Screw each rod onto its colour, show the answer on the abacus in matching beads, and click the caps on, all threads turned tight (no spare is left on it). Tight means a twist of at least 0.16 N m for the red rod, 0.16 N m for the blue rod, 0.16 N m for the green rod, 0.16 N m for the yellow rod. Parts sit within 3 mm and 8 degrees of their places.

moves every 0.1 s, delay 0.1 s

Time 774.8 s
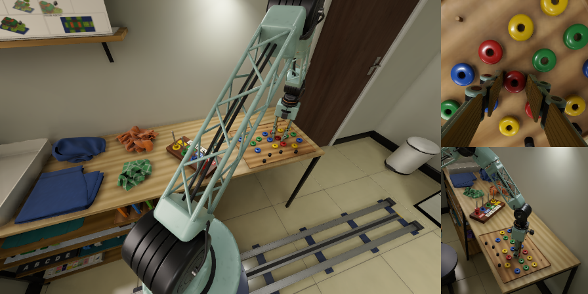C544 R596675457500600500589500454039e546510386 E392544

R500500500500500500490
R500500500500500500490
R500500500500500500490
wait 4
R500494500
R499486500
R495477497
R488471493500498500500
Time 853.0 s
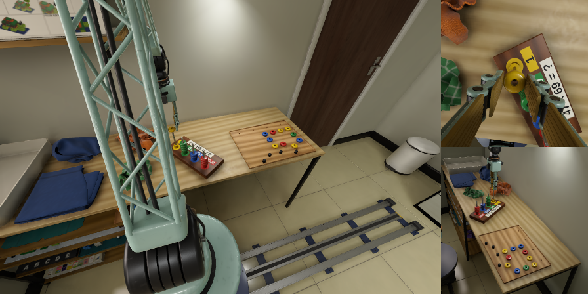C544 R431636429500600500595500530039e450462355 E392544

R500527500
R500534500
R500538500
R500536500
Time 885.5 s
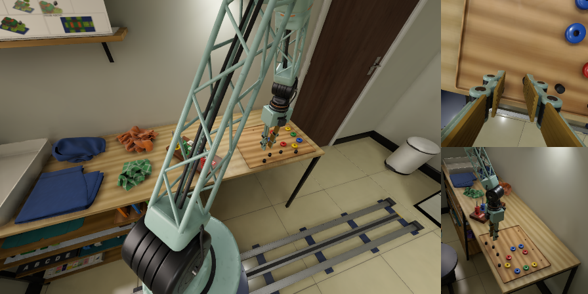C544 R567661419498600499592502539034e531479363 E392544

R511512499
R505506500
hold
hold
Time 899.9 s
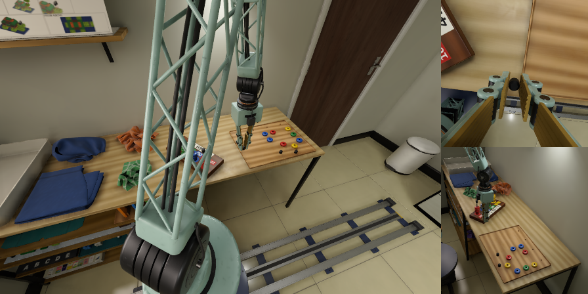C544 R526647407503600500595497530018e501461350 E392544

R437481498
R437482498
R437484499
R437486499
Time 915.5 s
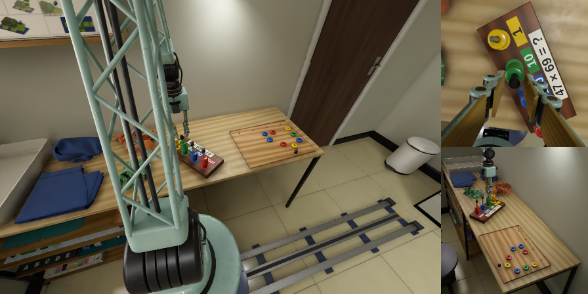C544 R446639417500600500595500530034e458458350 E392544

R500496500
R500491500
R502480500
R506471500
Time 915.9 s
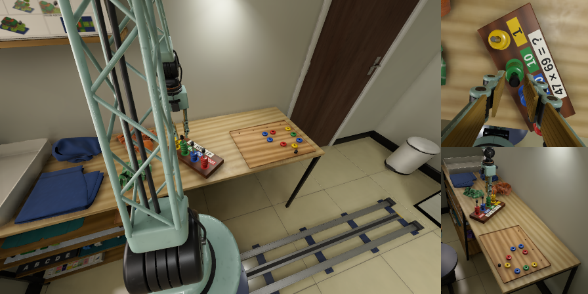C544 R446636417500600500595500530034e458457348 E392544

R522471501
R538478502
R553488503
R559495503
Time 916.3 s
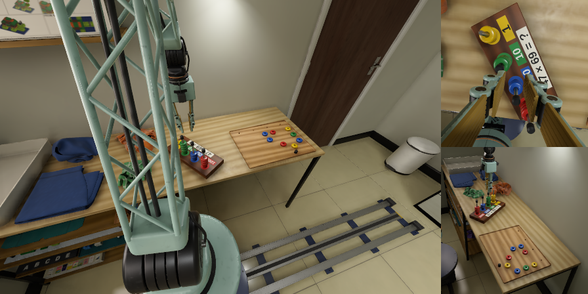C544 R457626417499600501595501530034e464453339 E392544

R563502503
R563505503
R563507503
R563509503
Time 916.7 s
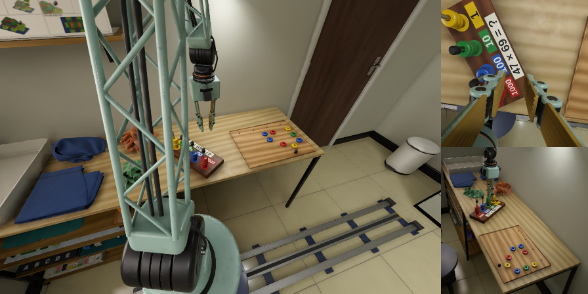C544 R483626419497600500595502530034e476453340 E392544

R562511503
R562512503
R562512502
R563513502
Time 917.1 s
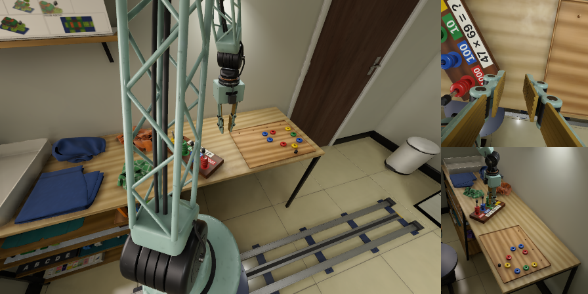C544 R509630420497600500595503530034e489456345 E392544

R562514503
R561515503
R562515503
R562517503
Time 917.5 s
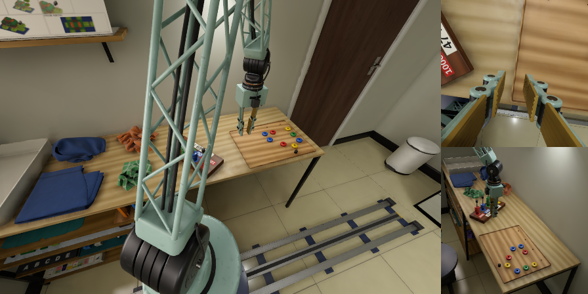C544 R535636421497600500595503530034e503461350 E392544

R562517503
R561518503
R561518503
R560519503
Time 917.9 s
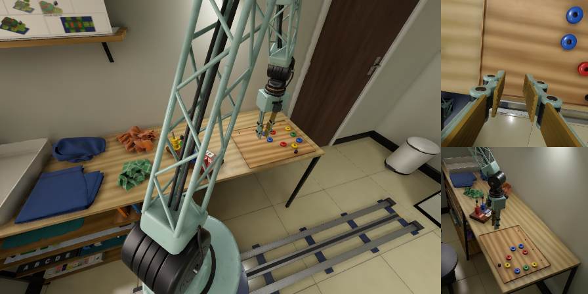C544 R560642422497600500595502530034e519469355 E392544

R560520502
R560521503
R560522503
R559523503
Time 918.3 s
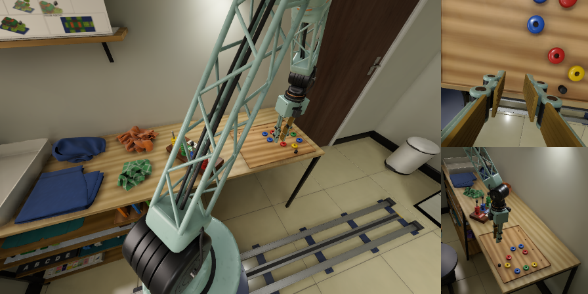C544 R585650424498600500595502530034e535479359 E392544

R556524503
R552524503
R543523502
R532520502
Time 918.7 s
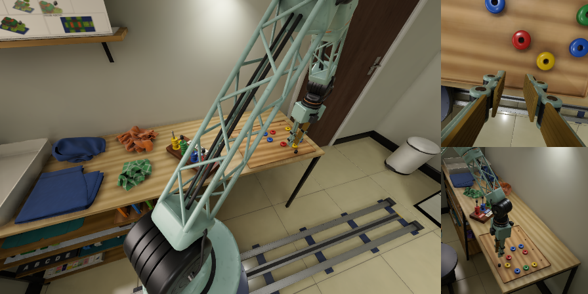C544 R608660425498600499595502530034e550491363 E392544

R521515502
R512511501
hold
R501502500
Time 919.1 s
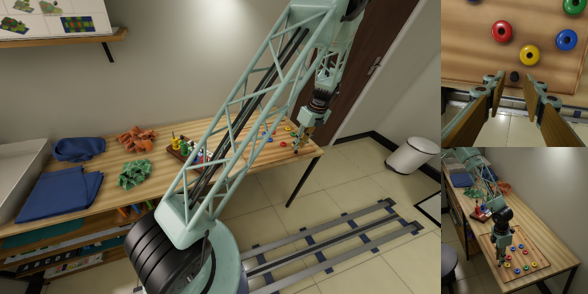C544 R616665425499600500595501530034e558498365 E392544

hold
hold
R499507500
R499513499
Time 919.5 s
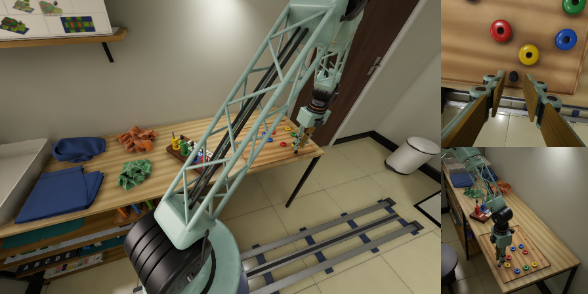C544 R616665425500600500595500530034e557498365 E392544

R499519499
R500520499
R500516500
R500511500
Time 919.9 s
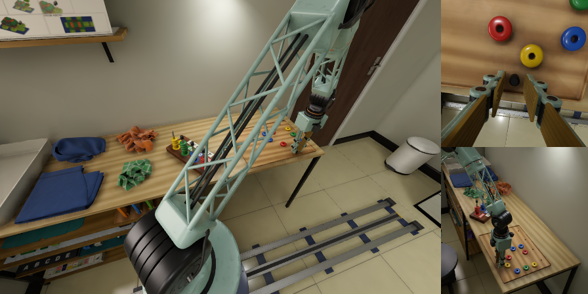C544 R615673425500600500595500530034e559501367 E392544

hold
R500502500
hold
R500500500500500500466
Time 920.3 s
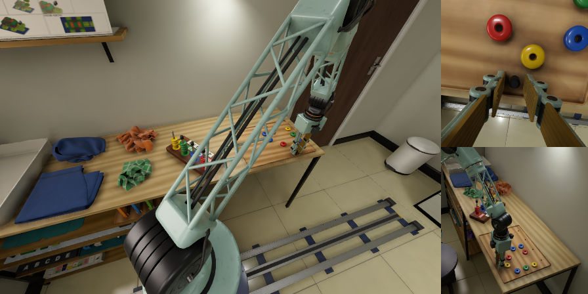C544 R615675425500600500595500530034e560503368 E392544

hold
hold
hold
hold
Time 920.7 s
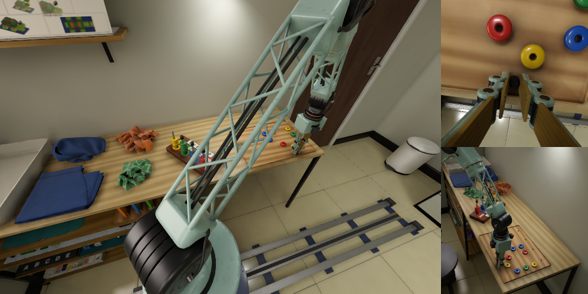C544 R615675425500600500595500530018e560503368 E392544

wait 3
R500494500
R499487500
R495479500
R487476500
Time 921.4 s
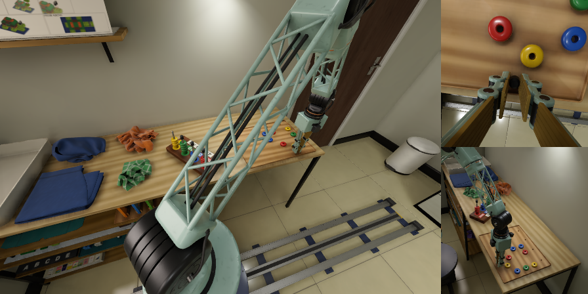C544 R615671425500600500595500530017e559501367 E392544

R472474501
R457475501
R448477502
R444478502
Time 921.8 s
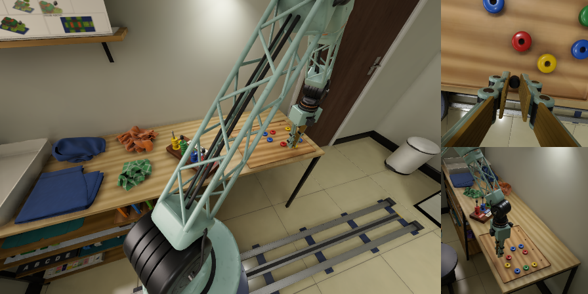C544 R602661425501600501595499530017e550491364 E392544

R442480502
R441482501
R440483501
R440484502
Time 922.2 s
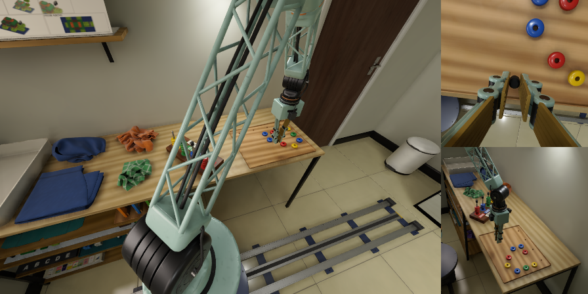C544 R577653426502600501595498530017e533480362 E392544

R440485502
R440486502
R440486502
R440486502
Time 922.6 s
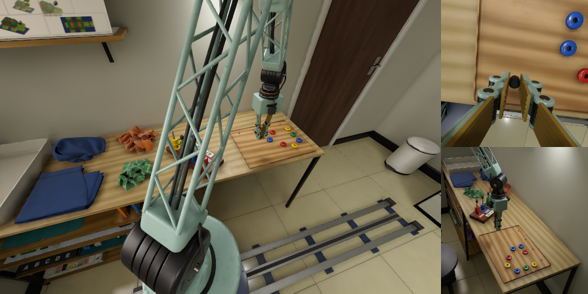C544 R552646426502600501595498530017e517471360 E392544

R440487502
R439488502
R439488502
R439488502
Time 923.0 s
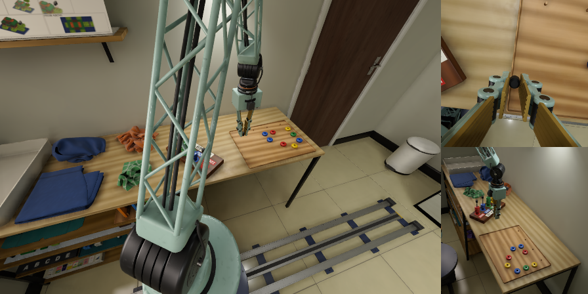C544 R527641427502600500595498530017e502465357 E392544

R439489502
R439490502
R439490502
R438491502
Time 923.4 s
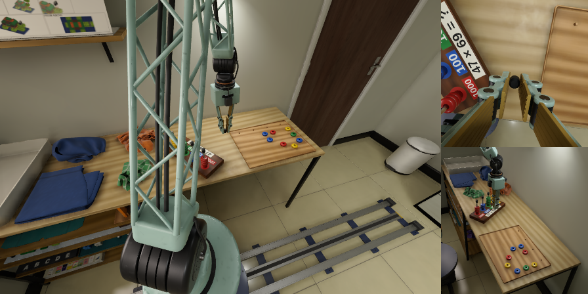C544 R502636427502600500595498530017e487461354 E392544

R439492502
R439493502
R438493503
R438494503
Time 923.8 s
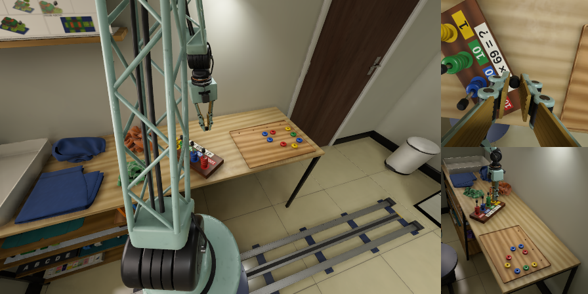C544 R476633428502600500595498530017e474458351 E392544

R438495502
R439497502
R441499502
R445502503
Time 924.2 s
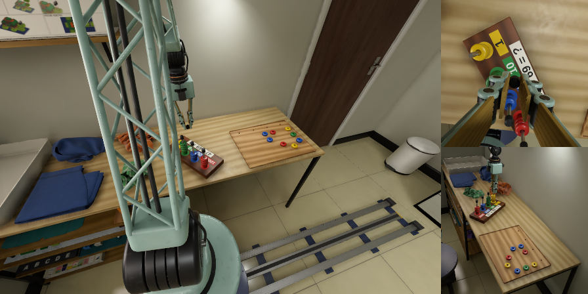C544 R450631429502600500595498530017e461458350 E392544

R454505502
R464508502
R476508502
R486507502
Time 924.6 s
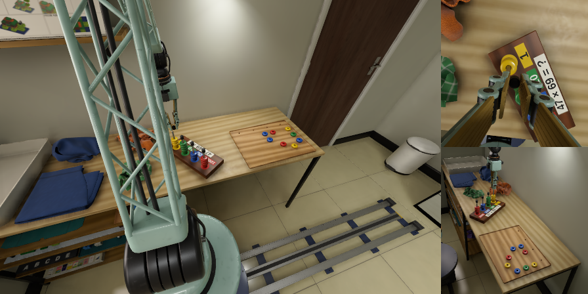C544 R433633429502600500595499530017e452460352 E392544

R495504501
hold
R500500500
hold
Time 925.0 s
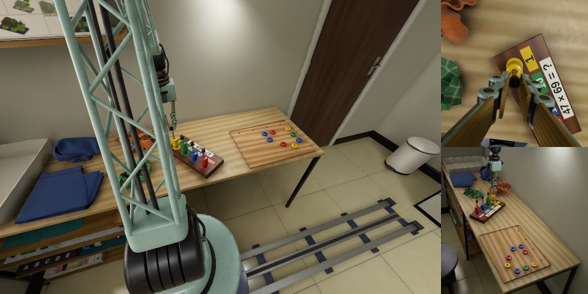C544 R431634429500600500595500530017e450461354 E392544

hold
hold
R500504500
R501508500
